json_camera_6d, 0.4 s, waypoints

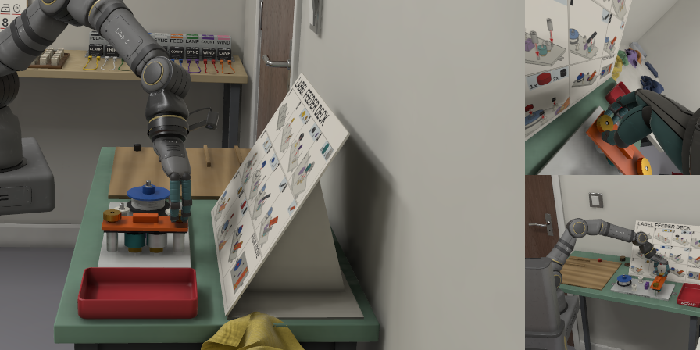R -132 58 1368, -4 96 29, 18 29 -94, 18, tips 7 24 104, 21 55 105, 4 53 105. Base. Camera 541, 5 -95 -29
{"arm": {"position": [-0.132, 0.058, 1.368], "rotation": [0.982, -0.013, 0.189, 0.184, 0.295, -0.938], "gripper": 0.018, "thumb": [0.007, 0.024, 0.104], "index": [0.021, 0.055, 0.105], "middle": [0.004, 0.053, 0.105]}, "base": [0.000, 0.000, 0.000]}

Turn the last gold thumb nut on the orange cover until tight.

{"arm": {"position": [-0.130, 0.057, 1.369], "rotation": [0.982, -0.009, 0.190, 0.184, 0.296, -0.937], "gripper": 0.027, "thumb": [0.008, 0.019, 0.104], "index": [0.021, 0.061, 0.105], "middle": [0.004, 0.059, 0.105]}, "base": [0.000, 0.000, 0.000]}
